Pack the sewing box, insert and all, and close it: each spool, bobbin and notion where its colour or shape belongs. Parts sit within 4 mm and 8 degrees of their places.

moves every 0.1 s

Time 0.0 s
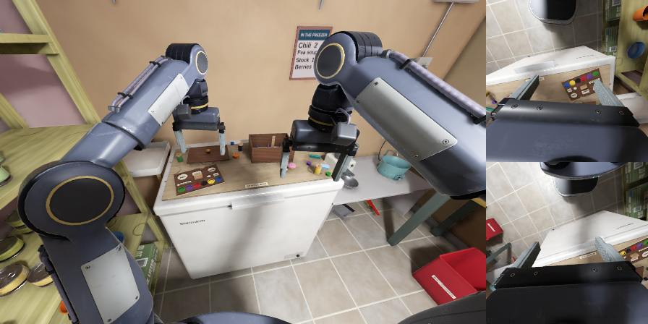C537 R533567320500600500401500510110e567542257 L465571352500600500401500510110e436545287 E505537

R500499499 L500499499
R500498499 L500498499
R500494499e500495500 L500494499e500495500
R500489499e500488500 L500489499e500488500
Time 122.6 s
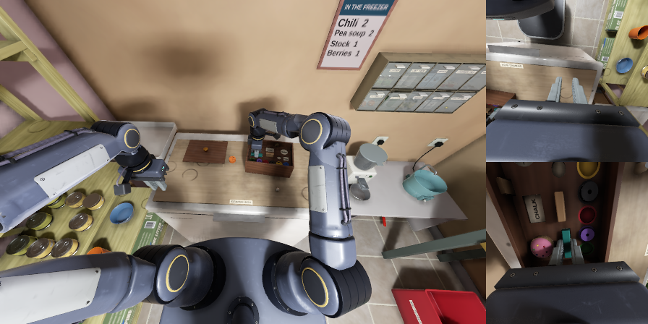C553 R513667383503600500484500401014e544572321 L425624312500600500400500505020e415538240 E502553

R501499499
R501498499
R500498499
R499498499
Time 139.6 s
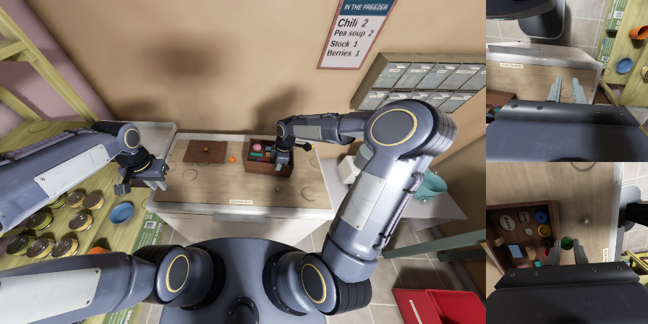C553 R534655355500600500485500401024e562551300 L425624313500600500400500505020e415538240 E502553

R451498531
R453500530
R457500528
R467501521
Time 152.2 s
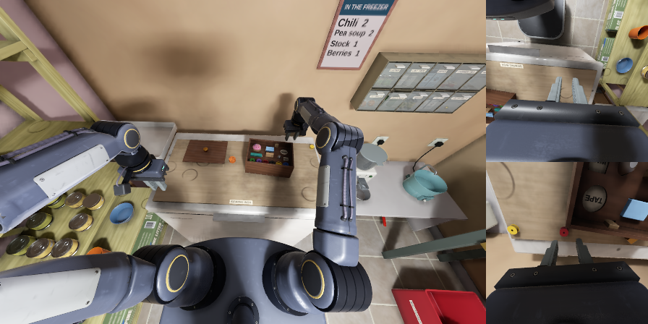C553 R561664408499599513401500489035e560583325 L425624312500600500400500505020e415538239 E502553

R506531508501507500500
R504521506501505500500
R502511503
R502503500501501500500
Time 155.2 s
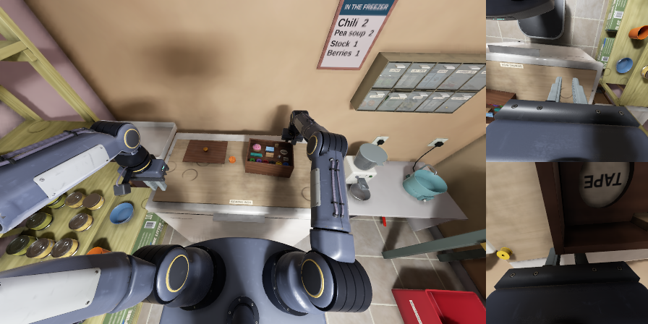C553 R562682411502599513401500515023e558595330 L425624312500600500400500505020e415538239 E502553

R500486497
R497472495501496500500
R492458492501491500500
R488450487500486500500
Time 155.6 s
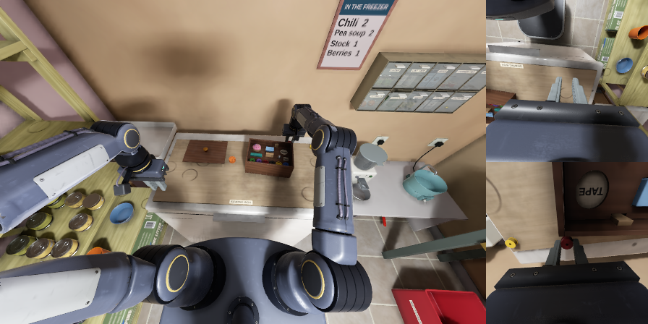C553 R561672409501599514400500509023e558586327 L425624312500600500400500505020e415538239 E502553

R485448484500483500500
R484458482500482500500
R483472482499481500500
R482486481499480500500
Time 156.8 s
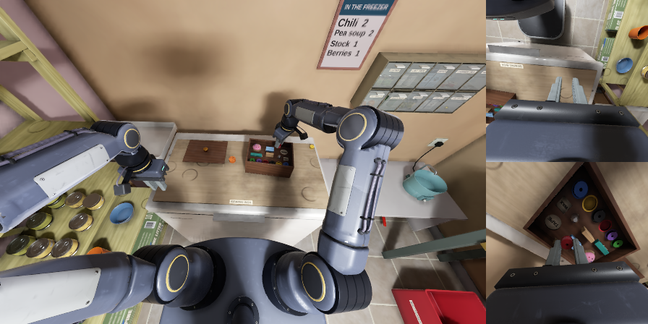C553 R539654387491599510429500429023e561563312 L425624312500600500400500505020e415538239 E502553

R482500480500480500500
R483500480500480500500
R482500480499479500500
R483501481499480500500
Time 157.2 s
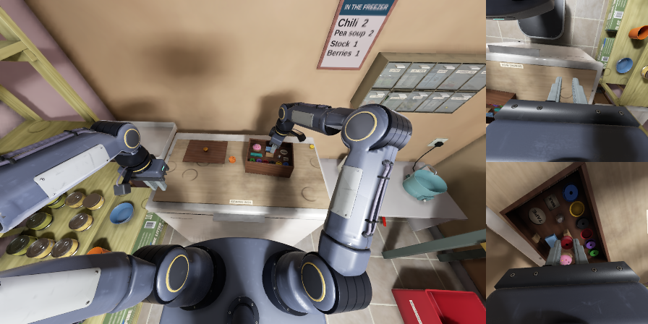C553 R531654379488599506453500412023e562560310 L425624312500600500400500505020e415538239 E502553

R483501481500480500500
R484500482500481501500
R486499483500483501500
R489500486500486500500
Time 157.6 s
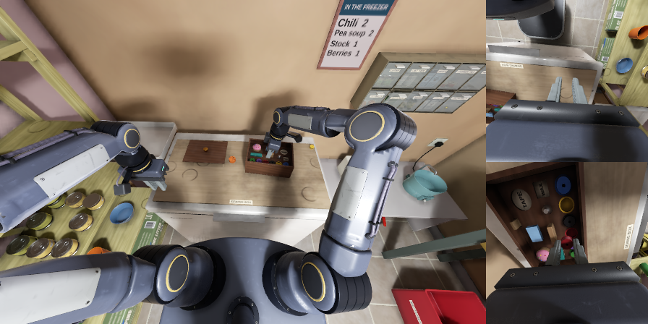C553 R525655372486599503478500403023e563559309 L425624312500600500400500505020e415538240 E502553

R493500490500491500500
R495500494500495500500
hold
hold
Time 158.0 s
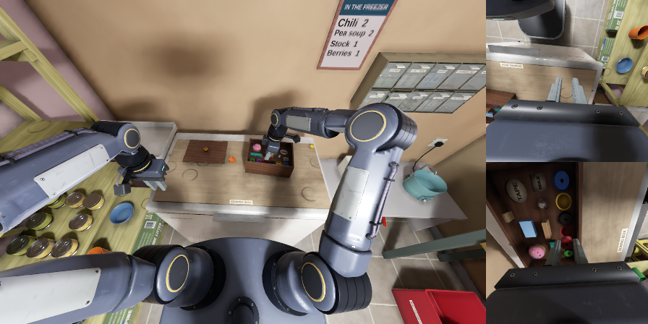C553 R523655370486599502484500401023e563558308 L425624312500600500400500505020e415538240 E502553

hold
R501506499
R500513499
R500520499
R500521499
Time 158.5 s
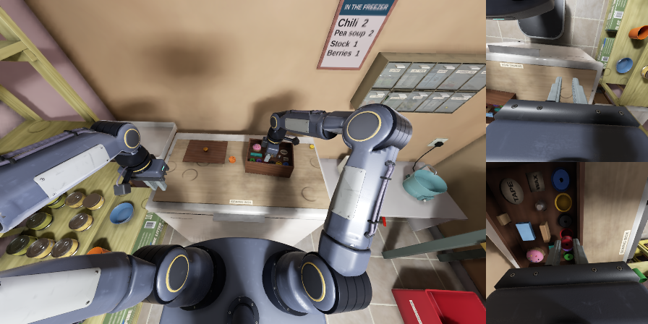C553 R523660371486599502484500401023e562560310 L425624312500600500400500505020e415538240 E502553

R501517499
R501512499
R501508499
R501506499
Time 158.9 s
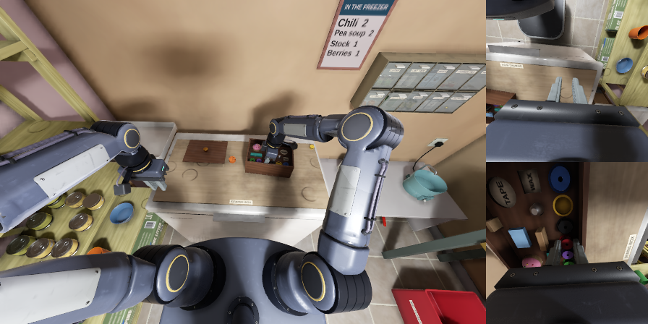C553 R523666370486599502484500401023e562563312 L425624312500600500400500505020e415538239 E502553

hold
hold
hold
R500500499500499500504
hold
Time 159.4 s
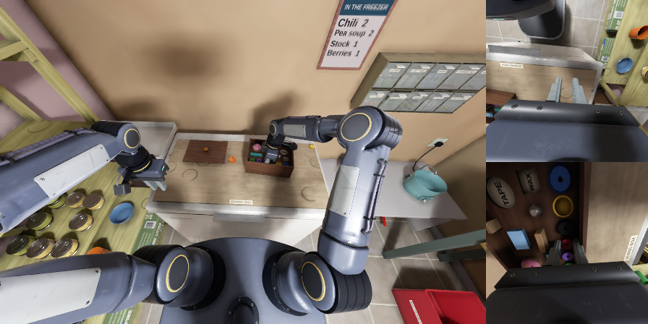C553 R523667370486599502484500401023e562563313 L425624312500600500400500505020e415538239 E502553

hold
hold
R500495499
R500487499
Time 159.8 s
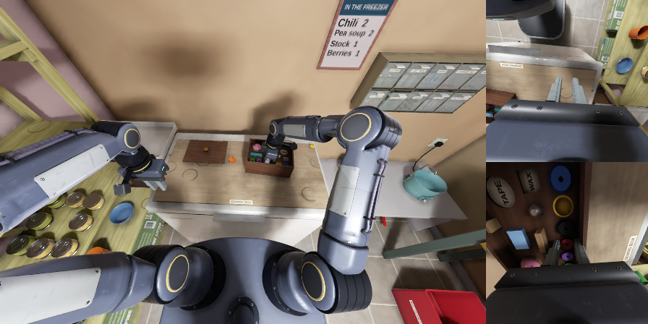C553 R523666370486599502485499401027e562563313 L425624312500600500400500505020e415538239 E502553

R503476501
R508468503501498499500
R521471510500495497508
R536484518500490494500
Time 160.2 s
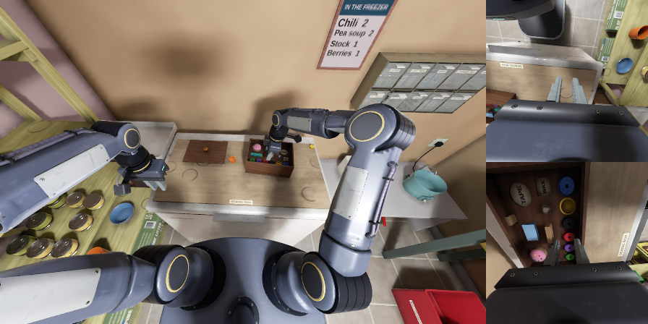C553 R527655372488599502488501401027e564560309 L425624312500600500400500505020e415538240 E502553

R549497524499487492500
R552502526500486492500
R554501527500486492500
R552501526501486492500
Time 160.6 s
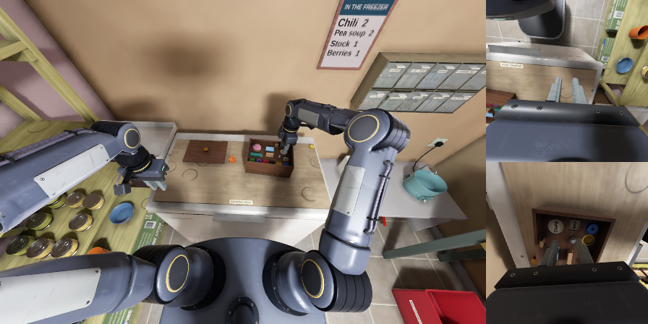C553 R545655382498600500505500400035e568566313 L425624312500600500400500505020e415538239 E502553

R552503526502486492500
R552508527502485492500
R552514526502486492500
R548521525503487492500
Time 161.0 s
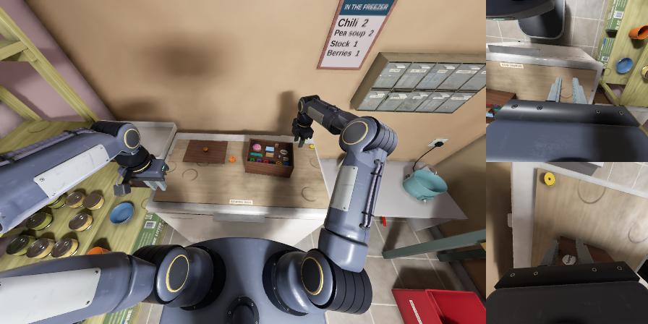C553 R567657393508600502526500403035e571575318 L425624312500600500400500505020e415538239 E502553

R545525524503487492500
R544528524503488493500
R542528523504489494500
R538527521504489495500
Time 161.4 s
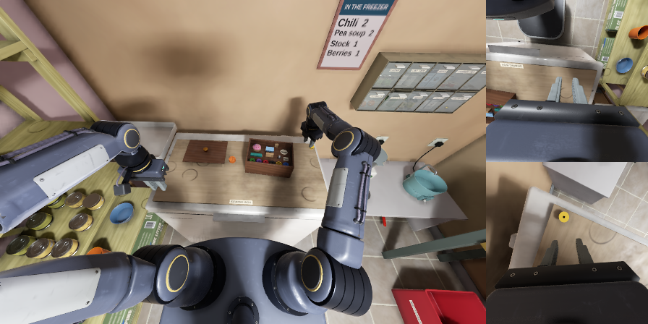C553 R588669404518598508544500410035e574590324 L425624312500600500400500505020e415538239 E502553

R530520516503491495500
R520513511502494497500
R510506506502497498500
R504502502
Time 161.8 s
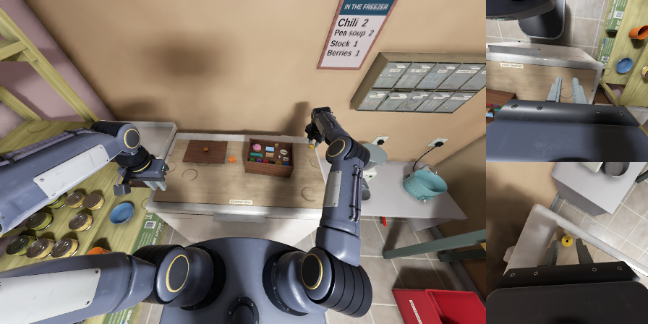C553 R597676409522597513552500415035e574599326 L425624312500600500400500505020e415538239 E502553

hold
hold
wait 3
R498499499
hold
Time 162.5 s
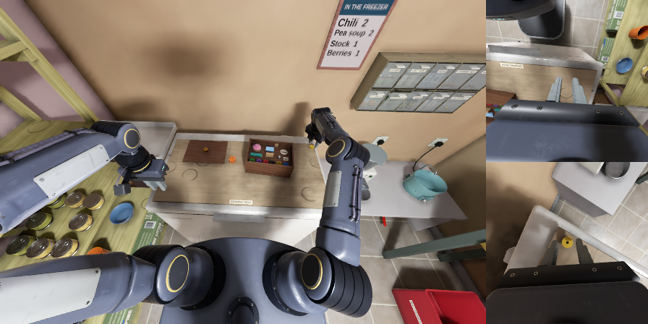C553 R598676410522597514552500415035e574599326 L425624312500600500400500505020e415538239 E502553

hold
hold
R500503498
R500507498
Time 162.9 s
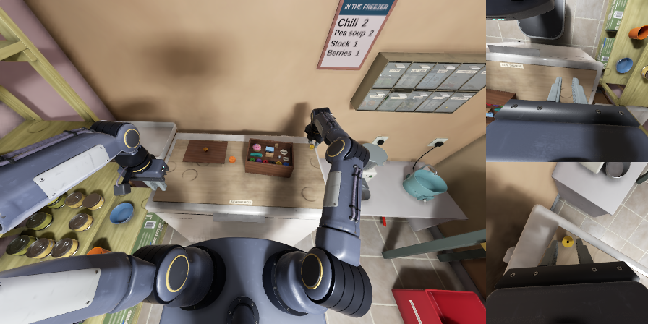C553 R597677409522597514552500415035e574600326 L425624312500600500400500505020e415538239 E502553

R500510498
R500509498
R500507498
R500505499
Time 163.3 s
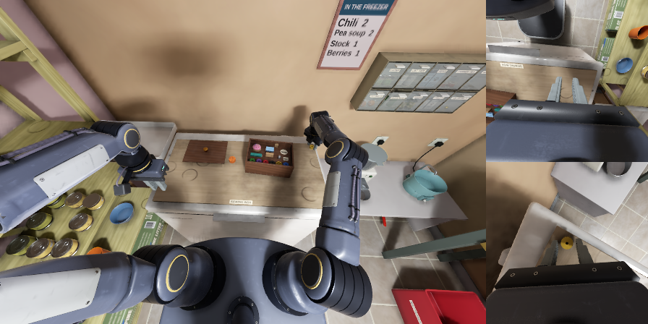C553 R597681409522597514552500415035e575601327 L425624312500600500400500505020e415538239 E502553

hold
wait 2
R500499498500500500485
hold
hold
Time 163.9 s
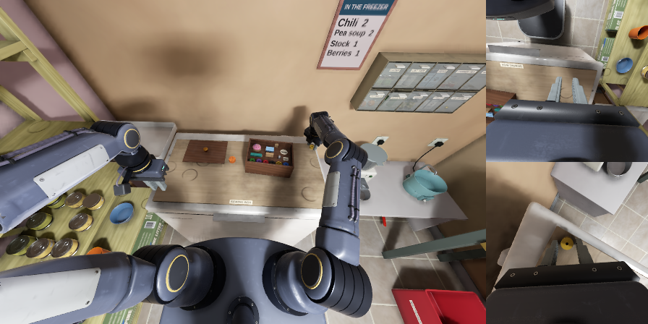C553 R597681409522597513552500415031e575602327 L425624312500600500400500505020e415538239 E502553

hold
hold
hold
R499495498
R497489497500501500500
